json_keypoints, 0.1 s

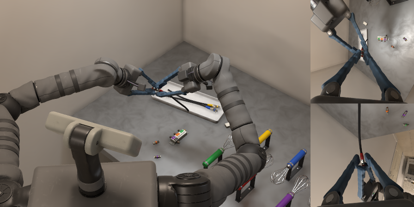R 644 -182 259, 24 79 -57, -88 -7 -47, 17. L 630 -155 282, 41 -61 -68, -43 53 -73, 8. Camera -781 -170 1515, 73 0 -68, -3 -100 -4
{"right": {"points": [615.6, -276.0, 327.8, 660.4, -180.3, 268.1, 627.9, -183.0, 250.8]}, "left": {"points": [580.5, -81.7, 362.9, 623.9, -147.4, 271.4, 635.9, -162.2, 291.9]}}

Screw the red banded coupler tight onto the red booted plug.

{"right": {"points": [615.6, -276.0, 327.8, 660.4, -180.1, 268.2, 627.9, -182.9, 250.8]}, "left": {"points": [580.5, -81.5, 362.6, 625.7, -149.5, 274.2, 634.2, -160.1, 288.9]}}
